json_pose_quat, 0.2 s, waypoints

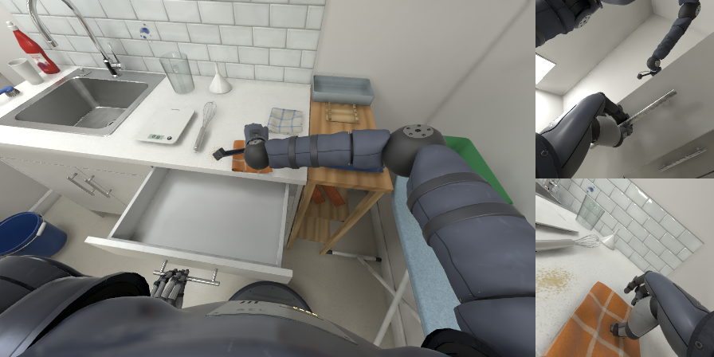R 601 140 943, 41 11 -91, 88 23 42, 41, tips 15 8 124, 15 85 125, 7 43 74, -10 40 66, -21 39 59. L 177 271 802, 98 -1 -21, -21 1 -98, 0, tips 17 -42 123, 22 -51 124, 7 -47 124, -12 -52 121, -27 -58 109. Base. Head 9 54. Camera 123 12 1420, 57 9 -81, 15 -99 0
{"right": {"position": [0.601, 0.140, 0.943], "rotation": [0.132, 0.597, 0.772, 0.172], "gripper": 0.041, "thumb": [0.015, 0.008, 0.124], "index": [0.015, 0.085, 0.125], "middle": [0.007, 0.043, 0.074], "ring": [-0.010, 0.040, 0.066], "little": [-0.021, 0.039, 0.059]}, "left": {"position": [0.177, 0.271, 0.802], "rotation": [0.444, -0.546, 0.554, -0.445], "gripper": 0.000, "thumb": [0.017, -0.042, 0.123], "index": [0.022, -0.051, 0.124], "middle": [0.007, -0.047, 0.124], "ring": [-0.012, -0.052, 0.121], "little": [-0.027, -0.058, 0.109]}, "base": [0.000, 0.000, 0.000], "head": [0.148, 0.950]}

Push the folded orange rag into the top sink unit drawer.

{"right": {"position": [0.589, 0.140, 0.943], "rotation": [0.133, 0.597, 0.772, 0.172], "gripper": 0.043, "thumb": [0.015, 0.007, 0.124]}, "left": {"position": [0.175, 0.270, 0.805], "rotation": [0.443, -0.547, 0.551, -0.448], "thumb": [0.021, -0.079, 0.101], "index": [0.019, -0.031, 0.113], "middle": [0.005, -0.039, 0.118], "ring": [-0.012, -0.049, 0.119], "little": [-0.027, -0.056, 0.109]}}
